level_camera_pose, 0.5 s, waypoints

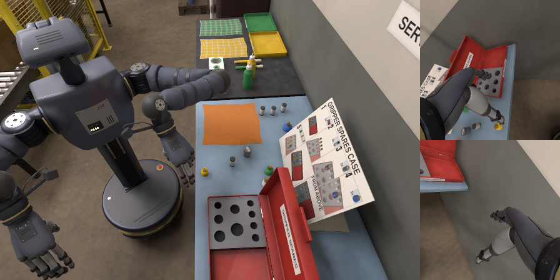R -415 641 166, 0 100 0, 60 0 -80, 96, tips 15 -12 123, 21 106 124, 4 106 125, -13 107 122, -28 104 102. L -126 648 398, 0 100 0, -60 0 80, 96, tips 15 12 123, 23 -106 124, 6 -106 125, -10 -40 67, -21 -38 62. Base. Camera 880, -3 78 63, 100 4 0
R396660291500600500560500420096t500500500i500500500m500500500r500500500l500500500 L469662349500600500440500580096t500500500i500500500m500500500r500500500l500500500 B500500500

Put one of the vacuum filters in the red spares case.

L478666362500600500440500580062t500479501i501524501m500521500l500499497
